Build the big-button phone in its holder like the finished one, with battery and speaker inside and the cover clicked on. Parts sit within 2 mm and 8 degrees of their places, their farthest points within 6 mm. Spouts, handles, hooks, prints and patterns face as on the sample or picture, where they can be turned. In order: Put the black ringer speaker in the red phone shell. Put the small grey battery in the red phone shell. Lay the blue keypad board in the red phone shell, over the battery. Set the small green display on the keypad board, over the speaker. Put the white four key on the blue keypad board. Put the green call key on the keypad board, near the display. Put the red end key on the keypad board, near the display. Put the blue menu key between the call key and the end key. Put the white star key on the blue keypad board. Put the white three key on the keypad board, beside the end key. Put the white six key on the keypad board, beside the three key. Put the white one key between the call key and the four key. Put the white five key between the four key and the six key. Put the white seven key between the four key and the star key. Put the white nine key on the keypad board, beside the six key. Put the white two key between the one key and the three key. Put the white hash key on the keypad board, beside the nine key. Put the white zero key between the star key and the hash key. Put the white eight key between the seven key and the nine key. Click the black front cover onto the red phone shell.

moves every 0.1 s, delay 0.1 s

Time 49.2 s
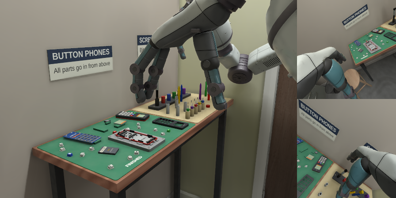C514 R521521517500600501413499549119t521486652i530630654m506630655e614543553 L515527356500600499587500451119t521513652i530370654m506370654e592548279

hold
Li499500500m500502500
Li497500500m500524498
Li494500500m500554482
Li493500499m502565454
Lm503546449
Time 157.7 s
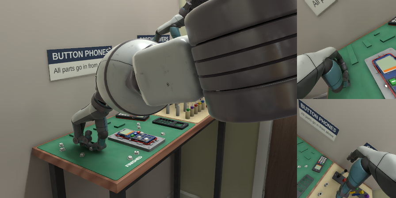C514 R521521517500600501413499549119t521486652i530630654m506630655e614543553 L456586421500600500589500455000t524456633i527429636m509446586e526504308

L500499500
L500497500m500500496
L500494500
L500492500m500499497
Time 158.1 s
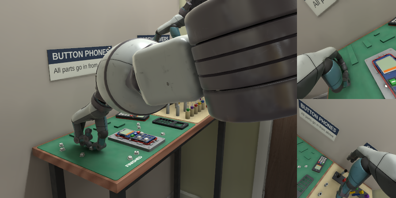C514 R521521517500600501413499549119t521486652i530630654m506630655e614543553 L456585421500600500589500455000t524456633i527429636m509446581e527504307

L502490501500502500500
L505489502500506500500
L511488505500513500500
L519489508500522500500
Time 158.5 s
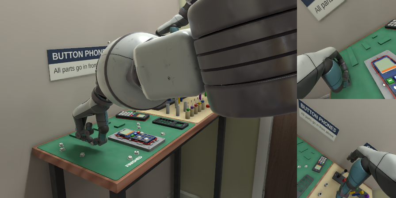C514 R521521517500600501413499549119t521486652i530630654m506630655e614543553 L458581422500600500587500450000t524456633i527429636m509445579e527503307

L526490511500530500500
L530492513500535500500e503490494
L532494514500538499500e500491498
L532495514500538499500e498494501
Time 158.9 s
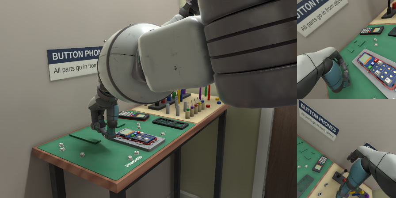C514 R521521517500600501413499549119t521486652i530630654m506630655e614543553 L468578426499600499559500419000t524456633i527429636m509445579e529500304

L533497514501538499500
L533497515501538499500
L533500514500538498500
L533501515500538498500
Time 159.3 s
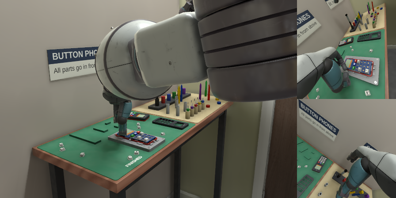C514 R521521517500600501413499549119t521486652i530630654m506630655e614543553 L480576431499600499517500401000t524456633i527429636m509445579e527499305

L531502514500536498500e487507521
L527503512500532499500
L520504509500524499500
L514505506499516499500
